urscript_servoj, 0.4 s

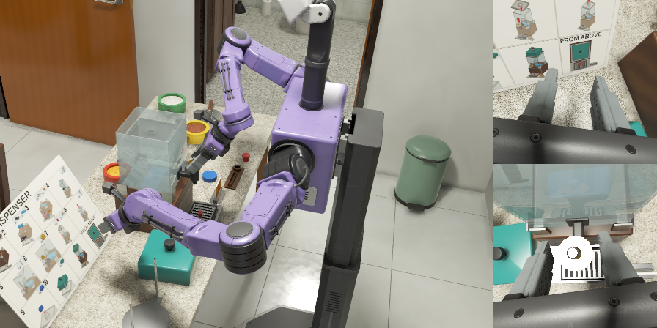R joints 112 9 83 125 39 104 77, 367 66 234, 59 8 -80, 13 -99 0, 54. L joints 143 86 23 121 65 38 6, 531 315 157, 64 -30 -71, -42 -91 0, 40. Torso joints 817. Base. Camera -56 1389 1206, 16 -80 -57, -97 -23 5
servoj([1.9588, 0.1568, 1.4497, 2.1732, 0.6749, 1.8238, 1.3487]) # right
rq_move(109) # right
servoj([2.5009, 1.4973, 0.4089, 2.1160, 1.1341, 0.6592, 0.1084]) # left
rq_move(147) # left
set_torso([0.817])
set_base([0.000, 0.000, 0.0000])

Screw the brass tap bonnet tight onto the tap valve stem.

servoj([1.8007, 0.5150, 1.5072, 2.2660, 0.9688, 1.2572, 0.5220]) # right
servoj([2.5009, 1.4981, 0.4086, 2.1152, 1.1346, 0.6597, 0.1068]) # left
set_base([0.000, 0.000, 0.0002])
